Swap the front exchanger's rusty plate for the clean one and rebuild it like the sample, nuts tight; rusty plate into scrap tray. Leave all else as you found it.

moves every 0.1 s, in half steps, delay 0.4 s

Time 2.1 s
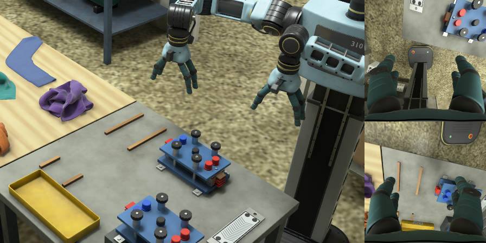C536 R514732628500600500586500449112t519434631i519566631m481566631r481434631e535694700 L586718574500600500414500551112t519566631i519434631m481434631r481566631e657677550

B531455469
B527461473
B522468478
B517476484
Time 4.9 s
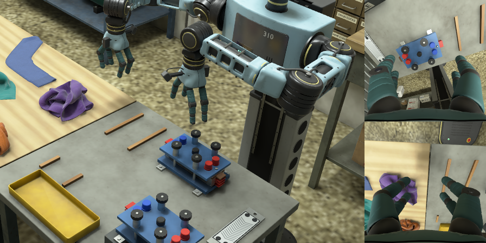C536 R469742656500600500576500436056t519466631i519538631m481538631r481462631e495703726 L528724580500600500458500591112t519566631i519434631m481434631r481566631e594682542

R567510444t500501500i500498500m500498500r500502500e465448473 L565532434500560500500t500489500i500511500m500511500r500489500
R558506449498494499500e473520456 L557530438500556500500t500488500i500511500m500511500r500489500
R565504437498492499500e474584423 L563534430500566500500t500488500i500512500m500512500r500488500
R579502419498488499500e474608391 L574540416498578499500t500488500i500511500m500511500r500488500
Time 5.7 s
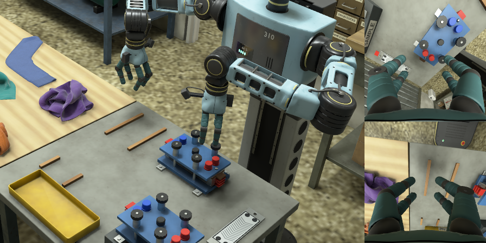C536 R487746641500600500581500441038t519473631i519527631m481527631r481473631e488707715 L545733562499600500514500599069t519541631i519456631m481456631r481544631e615689532

R590500408498488499500e492502374 L561536429498570499500t500498500
R590500408498488499500e503498373 L545526449498552499500t500493499i500508498m500508498r500490498
R589500407498488499500e515498372 L525514471498532499500t500499500i500501500m500501500r500499500
R589500407498488499500e520488378 Lt500501500i500501500m500501500r500499500
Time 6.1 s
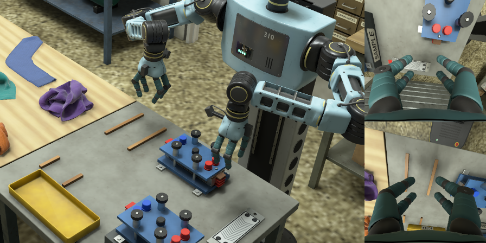C536 R502746623499600500586501448038t519473631i519527631m481527631r481473631e485721691 L559742544499600500562500578043t519529631i519469631m481469631r481531631e634692530

R589500410498488499500e519466385
R585500414497488498500e518446397
R570500430498490496500e513444419
R551502448498494496500e512454443
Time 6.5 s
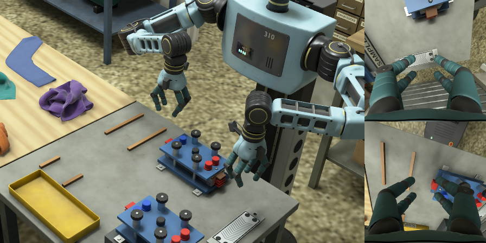C536 R518746607499600501589501455038t519473631i519527631m481527631r481473631e485721668 L568747534500600501586500552033t519524631i519475631m481474631r481525631e644694532

R528500471e506472469 L500498503
R511500489497498498500
hold
hold
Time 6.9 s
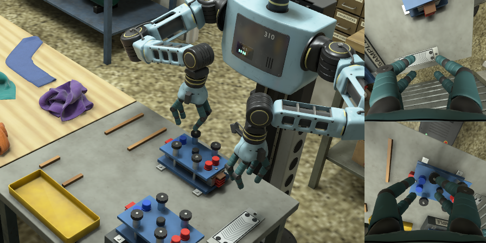C536 R532746591498600501592502462038t519473631i519527631m481527631r481473631e488714649 L568747533500600500587500550037t519527631i519473631m481473631r481527631e645694532

hold
hold
hold
R499498504
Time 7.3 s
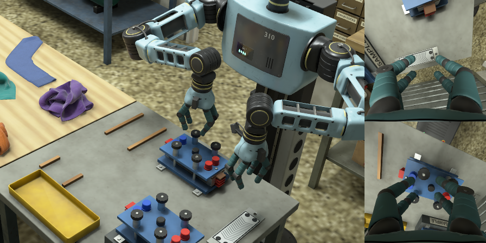C536 R536747587499600500593501463038t519473631i519527631m481527631r481473631e489710645 L568747533500600500587500550037t519527631i519473631m481473631r481527631e645694532

R501498506 L501498506
hold
hold
L500498503
hold
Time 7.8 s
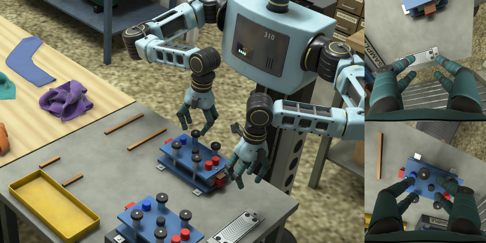C536 R536746587500600500593500463038t519473631i519527631m481527631r481473631e489710645 L568747533500600500587500550037t519527631i519473631m481473631r481527631e645694532

hold
R496512502501508498500e495492503
R492524504501516498500e490488510
R492536504500522500500
R492542504500526500500
R496538505500522500500
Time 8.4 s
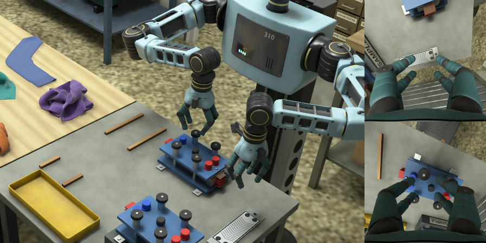C536 R536747588500600500593500463038t519473631i519527631m481527631r481473631e489710645 L568747534500600500587500550037t519527631i519473631m481473631r481527631e645694532

R496530505500518500500t500506500i500493500m500493500r500507500
Rt500505499i500494499m500494499r500506499
R499508504t500517495i500475491m500475491r500525491
Rt500505500i500494500m500494500r500506500
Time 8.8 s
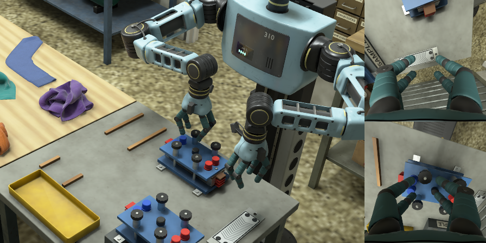C536 R535753588500600500587500451038t519473631i519527631m481527631r481473631e488710647 L568747534500600500587500550037t519527631i519473631m481473631r481527631e645694532

R500500503t500498501i500501501m500497501r500503501
Rt500505499i500490497m500497500r500503500
Rt500521491i500468484m500474486r500526486
Rt500533481i500453467m500459468r500541468
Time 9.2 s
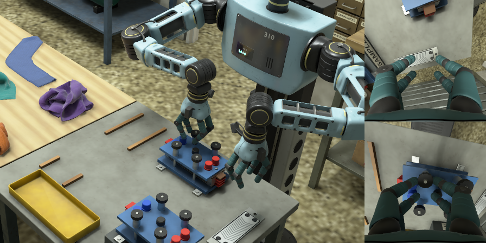C536 R534756588500600501584500446023t519481630i519520630m481514628r481486628e488712648 L568747534500600500587500550037t519527631i519473631m481473631r481527631e645694532

Rt500533480i500453464m500464469r500536469
Rt500532482i500453466m500468474r500532474
Rt500531483i500454467m500469475r500531475
Ri500454468m500469476r500530476
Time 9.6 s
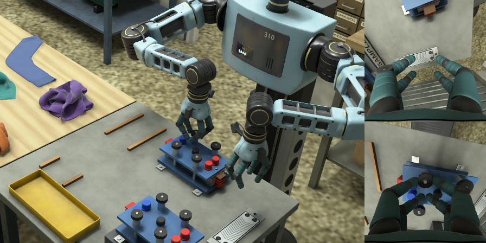C536 R534756588500600501584500446022t519481630i519519630m481505627r481495627e488712648 L568747534500600500587500550037t519527631i519473631m481473631r481527631e645694532

Ri500455468m500470476
Rt500530484i500455469m500470477r500530477
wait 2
R502498501500498500500
R504498501500478500500t501529485i500456470m500471478r500529478
R507498498500456500500
R510498497500438500500
R511498499500436500500
R509498502500454500500
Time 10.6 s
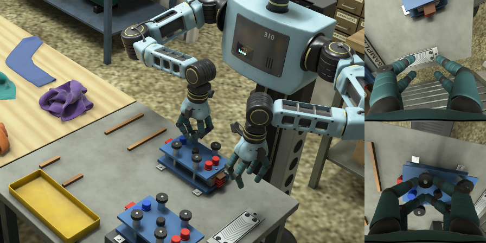C536 R534756588500600500584500446021t518482629i519519630m481505626r481495626e488712648 L568747534500600500587500550037t519527631i519473631m481473631r481527631e645694532

Rt498528486i500457472m500472479r500528479
hold
R502498504500496500500
hold
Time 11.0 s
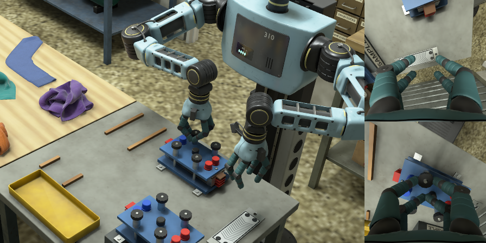C536 R535756587500600500597500474021t521482630i519519630m481505626r481495626e488711647 L568747534500600500587500550037t519527631i519473631m481473631r481527631e645694532

hold
R506498502500470500500t498528486i501457472
R512498504500436500500
R518498506500398500500
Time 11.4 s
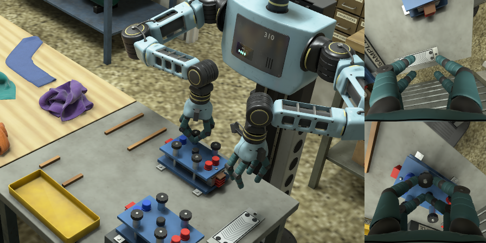C536 R536756587500600500599500483021t520482630i519519630m481505626r481495626e488710646 L568747533500600500587500550037t519527631i519473631m481473631r481527631e645694532

R521498509500374500500
R520498513500360500500
R519498518500354500500
R515498522500352500500i501458472m500472480
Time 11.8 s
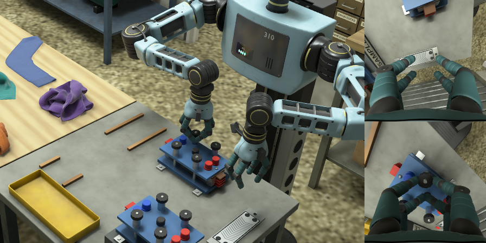C536 R536756587500600500600500492021t520482630i519519630m481505626r481495626e488710646 L568747534500600500587500550037t519527631i519473631m481473631r481527631e645694532

R511498524500352500500
R505498527500352500500
R501498528500352500500
R495498526500354500500
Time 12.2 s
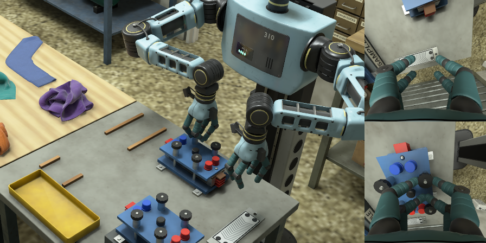C536 R540756589500600501571500571021t519482630i519519630m481505626r481495626e488707644 L568747533500600500587500550037t519527631i519473631m481473631r481527631e645694532

R490498525500354500500i501458472m500473480r500527480
R485498522500354500500
R481498518500352500500
R479498514501352498500
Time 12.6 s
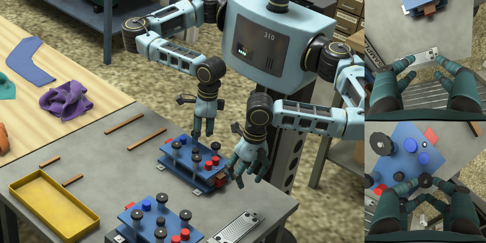C536 R542756592499600500489500599021t518482630i519519630m481505626r481495626e487704645 L568747533500600500587500550037t519527631i519473631m481473631r481527631e645694532

R477498510500352500500
R476498504500354500500
R476498499500354500500
R478498493500354500500t500527486i501458472
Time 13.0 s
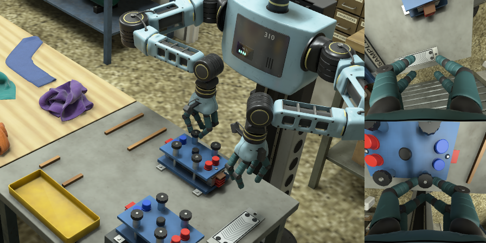C536 R540756596499600500422500563021t518482630i519519630m481505626r481495626e484701649 L568747533500600500587500550037t519527631i519473631m481473631r481527631e645694532

R480498490500352500500
R484498485500352500500
R489498481500352500500
R493498479500352500500
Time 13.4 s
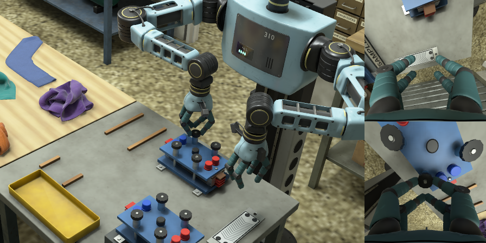C536 R535756596500600500405500468021t518482630i519519630m481505626r481495626e483699652 L568747534500600500587500550037t519527631i519473631m481473631r481527631e645694532

R499498479500356500500
R502498481498374499500
R504498488498402499500t500522491i501466481m500478486r500522486
R502498497500464500500t500508498i500487496m500492496r500508496
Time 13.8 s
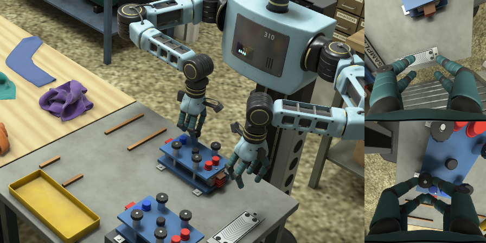C536 R533756594500600500455500410021t519482630i519519630m481505626r481495626e482697651 L568747534500600500587500550037t519527631i519473631m481473631r481527631e645694532

R498498506500528500500t500499500i500501500m500501500r500499500
R498498516500586500500t500497500i500503500m500503500r500497500e495496509
R497498523500622500500t500496500i500505500m500505500r500496500
R500500526500640500500t500494500i500506500m500513502r500487502
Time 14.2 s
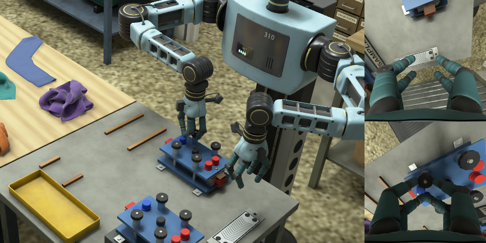C536 R533756590500600500541500409021t519482630i519519630m481505627r481495626e484696649 L568747534500600500587500550037t519527631i519473631m481473631r481527631e645694532

R506500525500646500500t500494500m500514503r500486503
R510500523500648500500t500499500i500501500m500513503r500487503
R515498520500648500500m500508502r500491502
R519500518500648500500m500505501
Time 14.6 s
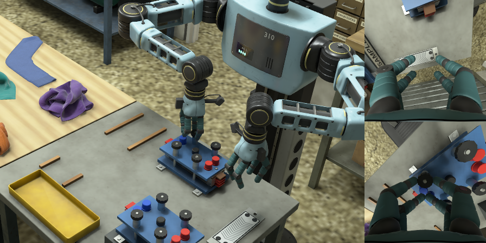C536 R532756592500600500507500400028t519478630i519522631m481508627r481492627e483695650 L568747534500600500587500550037t519527631i519473631m481473631r481527631e645694532

R523500513500648500500t500501501m500503501r500497501
R524500509500646500500t500500501
R524498501500646500500
R522498497500648500500
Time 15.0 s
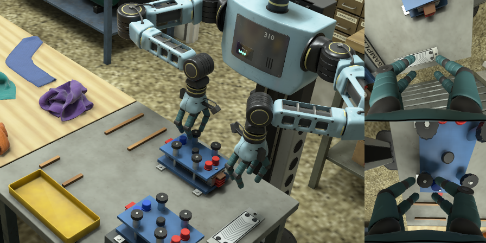C536 R533756595500600500435500424036t519474630i519526631m481521630r481479630e482697652 L568747534500600500587500550037t519527631i519473631m481473631r481527631e645694532

R522500492500648500500
R519500489500648500500
R515500484500646500500
R509498482500646500500
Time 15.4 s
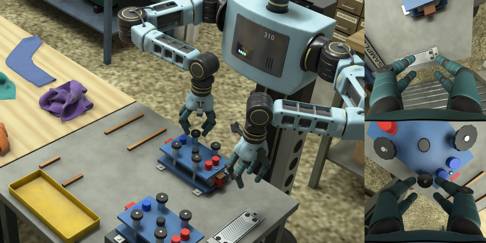C536 R538756597500600500401500514034t519475631i519525631m481525631r481475631e483700650 L568747534500600500587500550037t519527631i519473631m481473631r481527631e645694532

R506500479500648500500
R500498480500648500500
R495500481500648500500
R491500483499646502500
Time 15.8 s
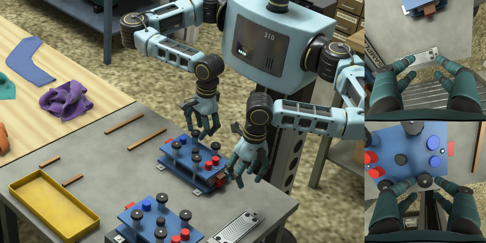C536 R541756594500600500449500586034t519475631i519525631m481525631r481475631e485703647 L568747534500600500587500550037t519527631i519473631m481473631r481527631e645694532

R487500484499646502500
R481500488500648500500
R479498491500648500500
R476498499500648500500
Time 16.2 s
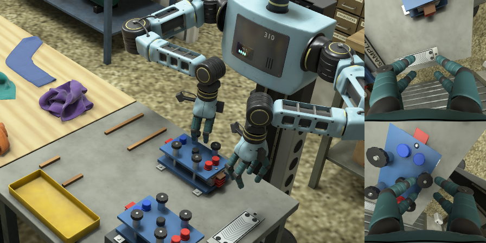C536 R541756590500600501535499594034t519475631i519525631m481525631r481475631e488705645 L568747534500600500587500550037t519527631i519473631m481473631r481527631e645694532

R478500503500644500500t500506500i500495500m500495500r500505500
R479500507500624500500
R485500509500600500500t500506500
R492498507499562502500t500501500m500499500r500501500
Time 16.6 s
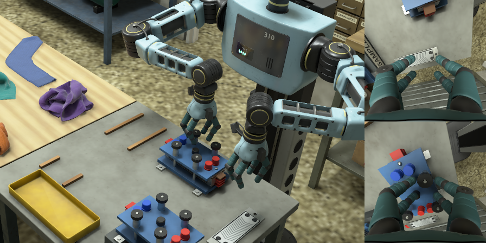C536 R538756588500600500595500531034t519475631i519525631m481525631r481475631e488708645 L568747534500600500587500550037t519527631i519473631m481473631r481527631e645694532

Rt500509497i500486496m500487496r500512496
Rt500517492i500474488m500476489r500524489
R500500503500502500500t500521490i500470485m500472486r500528486
Rt500517493i500475489m500484492r500516492
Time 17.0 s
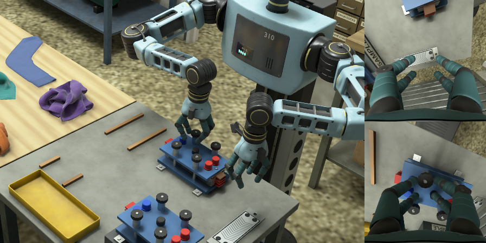C536 R535756588501600500590500456027t518480632i519522631m481521631r481479631e488711647 L568747534500600500587500550037t519527631i519473631m481473631r481527631e645694532

Ri500477490m500492497r500508497
R502498501500494500500t500514495i500479492m500495498r500505498
R506498499500472500500t500513496i500481493m500496499r500504499
R510498497500442500500t500512496i500482493m500497499r500503499
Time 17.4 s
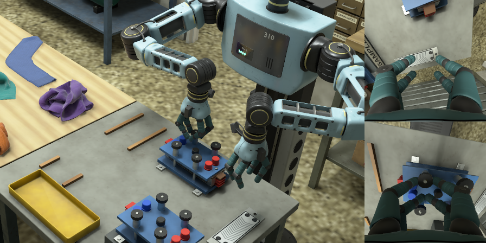C536 R534756588500600500583500444022t518481631i519520631m481507626r481493626e488712648 L568747534500600500587500550037t519527631i519473631m481473631r481527631e645694532

R515498497500406500500t500512497i500483495m500498500r500502500
R521498499500378500500t500511497i500485495m500499500r500501500
R523498503500360500500t500510497i500486495m500500501r500500501
R524498509500354500500t500508498i500488497m500502501r500498501
